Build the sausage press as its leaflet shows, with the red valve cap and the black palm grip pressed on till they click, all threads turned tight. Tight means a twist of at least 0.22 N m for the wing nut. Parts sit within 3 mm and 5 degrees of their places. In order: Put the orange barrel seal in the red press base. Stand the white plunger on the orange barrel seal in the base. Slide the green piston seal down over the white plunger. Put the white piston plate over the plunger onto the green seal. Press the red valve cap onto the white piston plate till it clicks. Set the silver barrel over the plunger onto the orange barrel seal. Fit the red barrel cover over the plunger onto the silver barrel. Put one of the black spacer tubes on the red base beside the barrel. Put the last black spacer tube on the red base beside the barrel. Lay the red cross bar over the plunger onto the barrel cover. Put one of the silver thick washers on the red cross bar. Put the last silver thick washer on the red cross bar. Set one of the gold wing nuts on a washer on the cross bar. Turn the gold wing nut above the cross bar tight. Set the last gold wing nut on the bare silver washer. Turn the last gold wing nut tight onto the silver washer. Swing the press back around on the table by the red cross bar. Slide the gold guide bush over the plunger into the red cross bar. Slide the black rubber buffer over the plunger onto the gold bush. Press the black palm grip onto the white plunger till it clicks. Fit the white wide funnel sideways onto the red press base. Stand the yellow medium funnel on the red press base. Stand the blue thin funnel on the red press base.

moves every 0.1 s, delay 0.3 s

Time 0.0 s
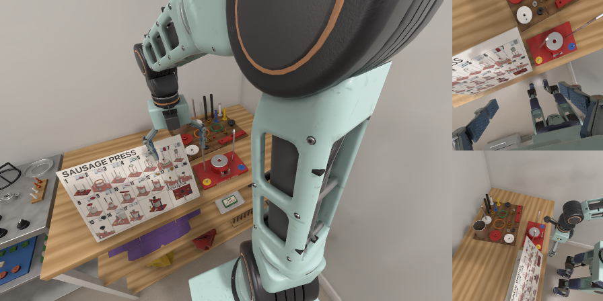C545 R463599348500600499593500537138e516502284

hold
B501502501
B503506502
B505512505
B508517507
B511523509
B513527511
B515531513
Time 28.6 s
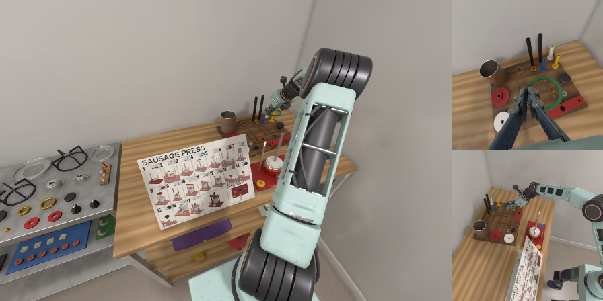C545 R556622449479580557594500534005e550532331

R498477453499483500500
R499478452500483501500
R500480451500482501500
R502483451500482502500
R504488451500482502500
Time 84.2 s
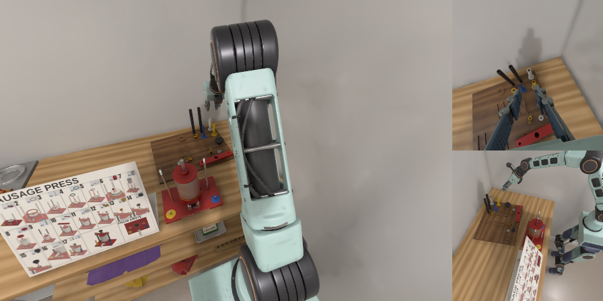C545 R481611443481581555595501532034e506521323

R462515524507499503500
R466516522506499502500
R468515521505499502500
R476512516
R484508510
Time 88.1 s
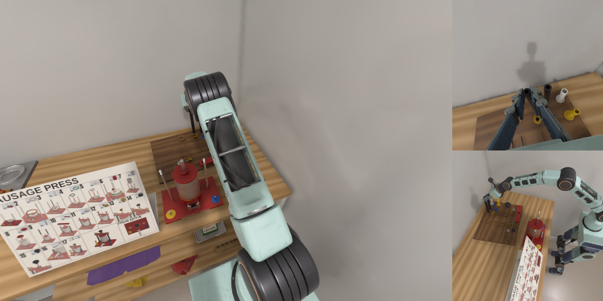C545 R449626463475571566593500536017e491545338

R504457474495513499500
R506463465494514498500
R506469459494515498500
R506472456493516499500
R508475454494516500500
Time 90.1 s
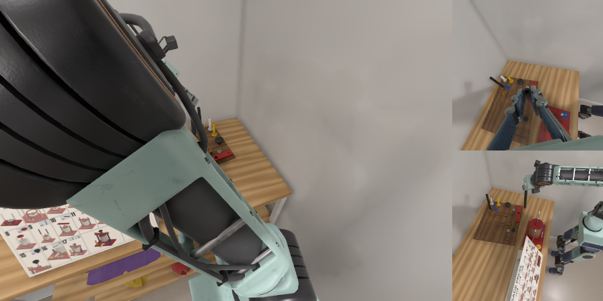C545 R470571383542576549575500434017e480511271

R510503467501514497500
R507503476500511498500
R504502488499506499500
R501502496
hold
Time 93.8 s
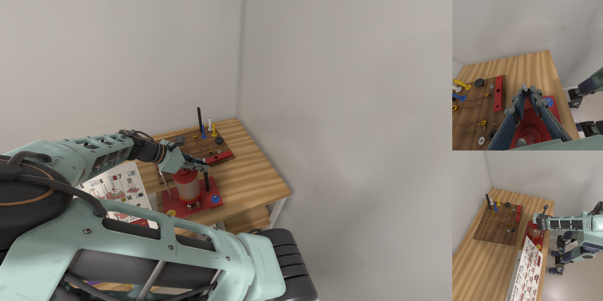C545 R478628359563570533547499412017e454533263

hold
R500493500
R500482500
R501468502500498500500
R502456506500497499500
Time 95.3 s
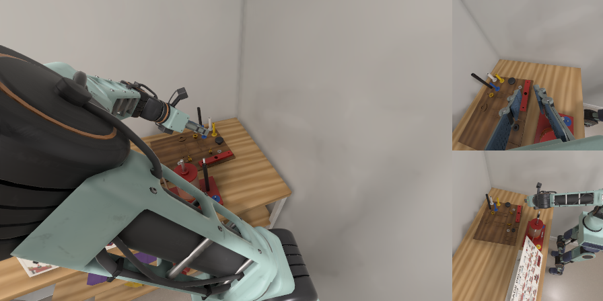C545 R475600383545572553578498437034e471517269

R488510552500481501500
R489512553500481501500
R490514553501481501500
R491514552501481501500
R491515553501481501500
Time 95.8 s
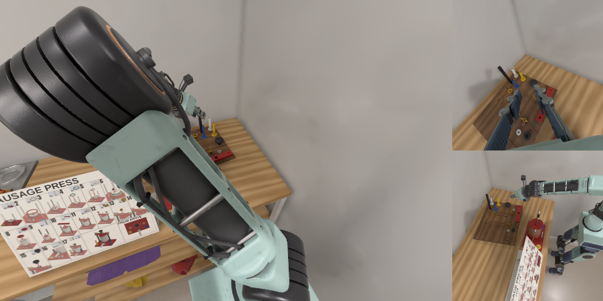C545 R469601410524573564594499467034e475517287

R492516553501482501500
R492517551501482501500
R493517551501482501500
R494519550501482501500
R495521547501483502500
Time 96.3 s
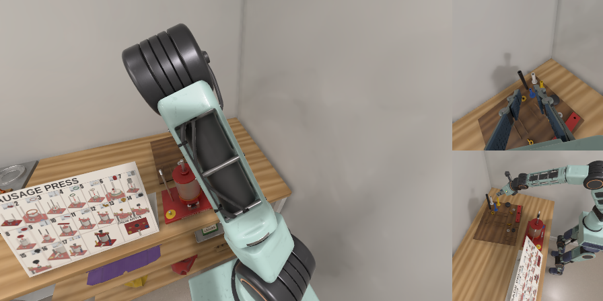C545 R464609439501572569600499500034e484523313

R496520540501485502500
R498516529501489501500
R498510515501494501500
R498505505
R499502501
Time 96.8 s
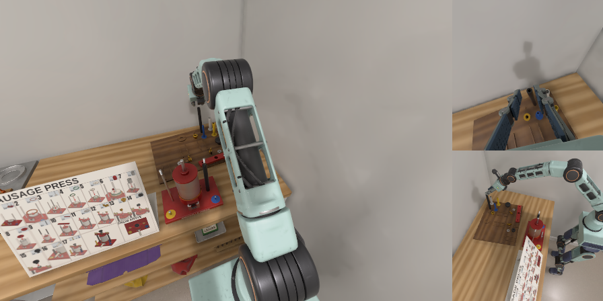C545 R461619464479572567595499530034e502539339

hold
hold
hold
hold
R499501499
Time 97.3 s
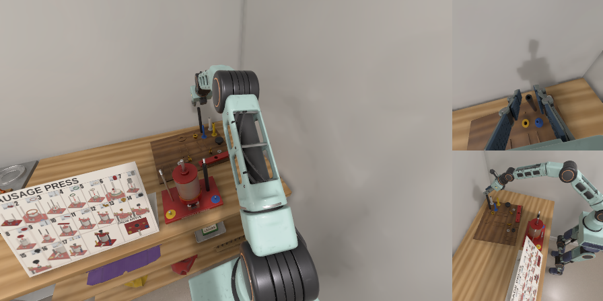C545 R461621469475571566594500535034e506544343

hold
hold
hold
R499507500
R498514500
R498520500
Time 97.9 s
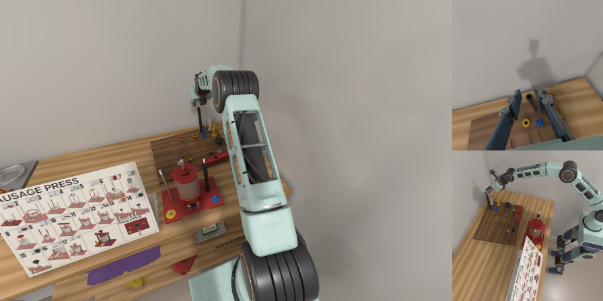C545 R461621468475571566594500535034e506544343

R500519501
R501515500
R501510500
hold
R500502500
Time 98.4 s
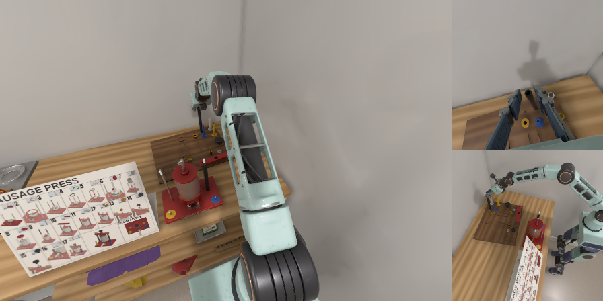C545 R460628468475571566594500535034e505547345

R500501500
R500501500500500500475
hold
hold
hold
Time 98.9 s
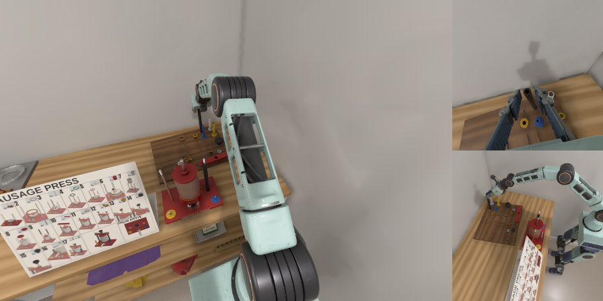C545 R460631468475571566594500535034e505548345

hold
hold
hold
hold
hold
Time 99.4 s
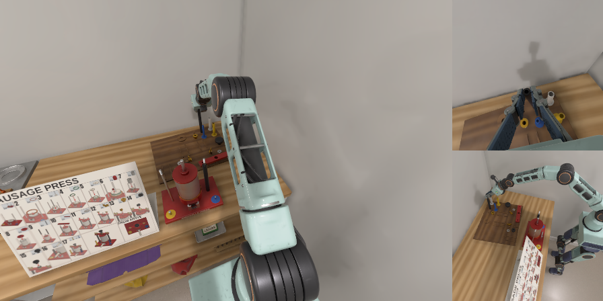C545 R460631468475571566594500535017e505548345

hold
R500488500
R499475498
R497464488499503500500
R494460477499506500500
R491460469498509499500
R490461464498511499500
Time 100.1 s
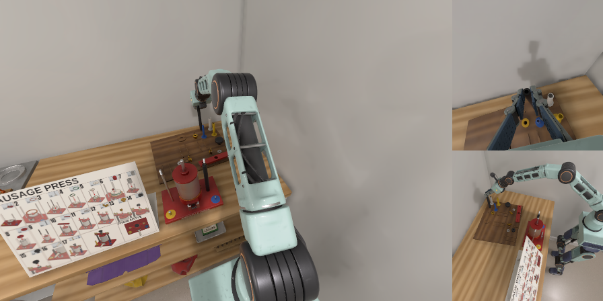C545 R460626468475571566594500535017e505546344

R490465461498511499500
R490468458498512499500
R491472456499512500500
R490475455499512500500
R490477452500512500500
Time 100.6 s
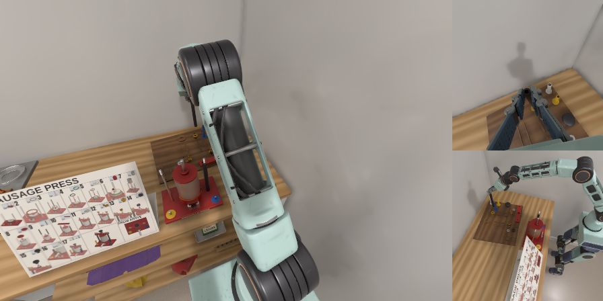C545 R455604449487573567598500518017e494528326

R490479450500511499500
R491483450500511499500
R492485450500512499500
R491486449501512499500
R491486449501511499500
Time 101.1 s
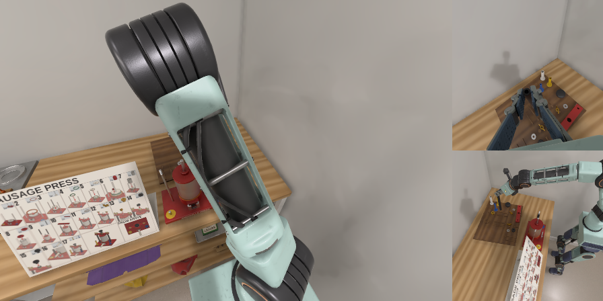C545 R451592424501573569600500498017e485516302

R492486449501511499500
R493486449501512499500
R493486448501513500500
R493486448500513499500
R494485449500513499500
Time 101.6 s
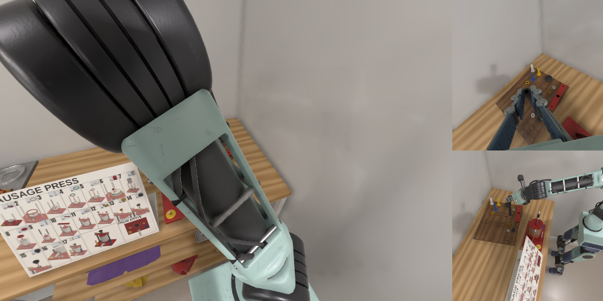C545 R447585399514572568598500479017e484510281

R494485449500513499500
R494485448499513499500
R494486448499514500500
R494488449500514500500
R495491453500512499500
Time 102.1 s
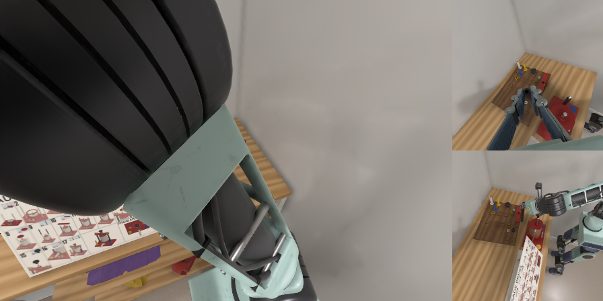C545 R444576369532571563590500456017e487508270

R496495462500509499500
R497498474500507499500
R499500487
hold
hold
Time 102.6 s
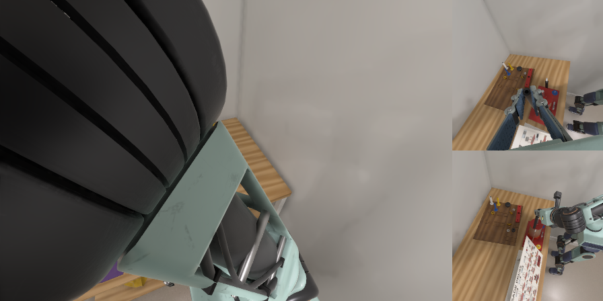C545 R442571345544571556579500438017e487508264

hold
R500505501
R500510501500500501500
R501512501
R500510500
hold
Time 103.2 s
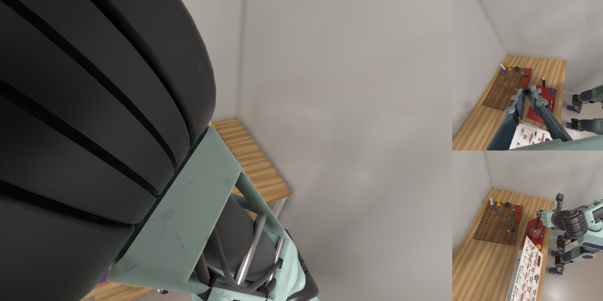C545 R442572343545571555577499437017e486509263

hold
R500500500
hold
R500502500
R500511500
R500522500
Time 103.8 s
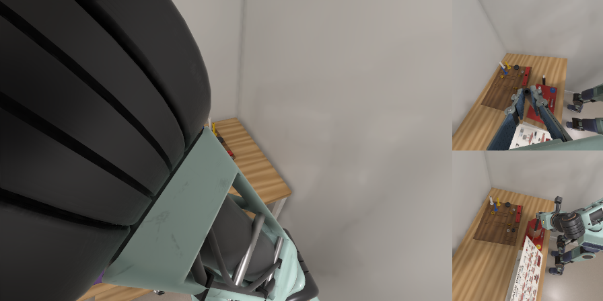C545 R442576344545571555577500437017e486509263

R500534500
R500541500
R500545500
R500546500
R500547500
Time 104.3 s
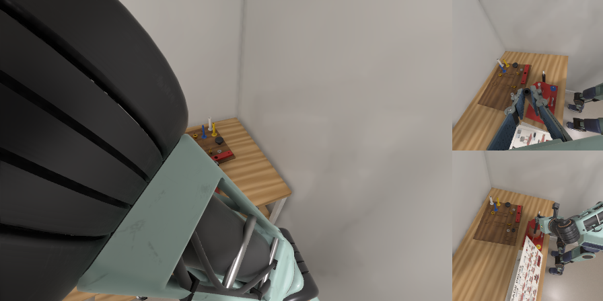C545 R442587344545571555577500437017e483510263

R499546500
R499544500
R500542500
R500536500
R500527500
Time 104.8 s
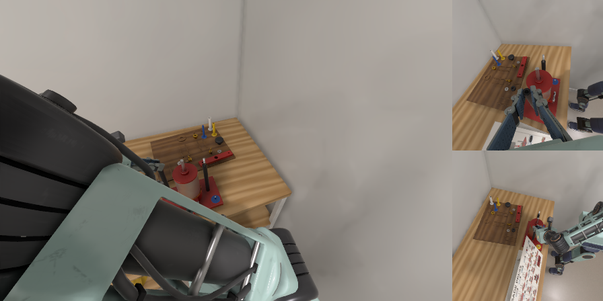C545 R442612344545570555577500437017e472516262

R500518500
R500511500
R500505500
hold
hold
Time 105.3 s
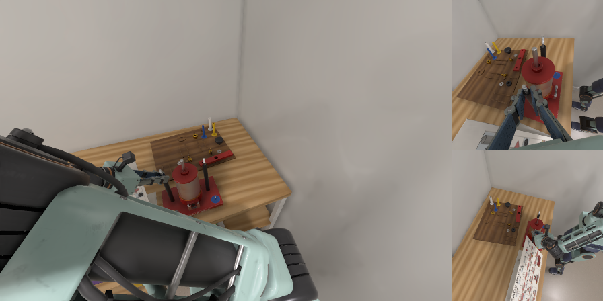C545 R442627344545571555577500437017e464523261

R500501500499500500510
hold
hold
hold
R501493501
R503482503
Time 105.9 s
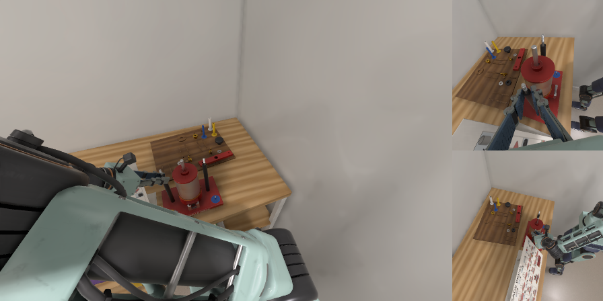C545 R442628344545571554577500437024e463524261

R508472512499501502500
R514468523497502503500
R517474536494503505500
R516487546491506508500
R515502549491508509523
